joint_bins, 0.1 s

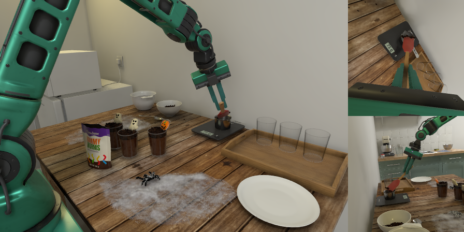R joints 12 22 8 102 4 29 126, 946 -132 173, 45 -5 -89, 64 -68 36, 16. Camera 244 -617 427, 64 69 -33, 73 -69 -3

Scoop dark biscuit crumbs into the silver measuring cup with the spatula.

119 128 125 125 140 129 118 0
